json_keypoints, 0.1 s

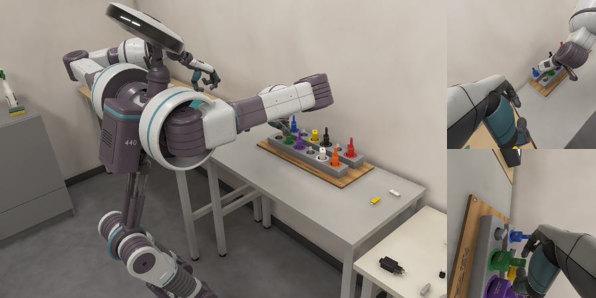R 781 94 133, 54 -54 -64, 73 68 4, 14, tips 25 32 134, 26 79 136, 9 54 83. L 533 396 326, 0 1 -100, -97 26 0, 15, tips 24 -33 133, 26 -82 135, 9 -55 92. Base. Camera -432 -1093 1008, 49 72 -50, 79 -61 -9
{"right": {"points": [716.1, 159.0, 210.4, 768.7, 82.2, 132.8, 793.4, 105.4, 134.0], "thumb": [24.9, 32.4, 133.7], "index": [26.2, 78.9, 136.0], "middle": [8.8, 54.5, 82.7]}, "left": {"points": [532.7, 394.9, 446.2, 515.9, 400.2, 326.2, 549.5, 391.2, 326.1], "thumb": [24.4, -33.3, 133.4], "index": [25.8, -82.3, 134.9], "middle": [8.6, -54.7, 92.5]}, "base": [0.0, 0.0, 0.000]}

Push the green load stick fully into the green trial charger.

{"right": {"points": [710.0, 148.6, 234.4, 760.1, 69.3, 157.3, 786.8, 94.3, 157.6], "thumb": [23.9, 32.4, 132.7], "index": [25.9, 84.0, 135.3], "middle": [8.8, 54.5, 90.7]}, "left": {"points": [532.2, 395.0, 446.6, 515.2, 400.4, 326.6, 549.3, 391.3, 326.5], "thumb": [24.9, -33.2, 133.8], "middle": [8.6, -54.7, 92.6]}}
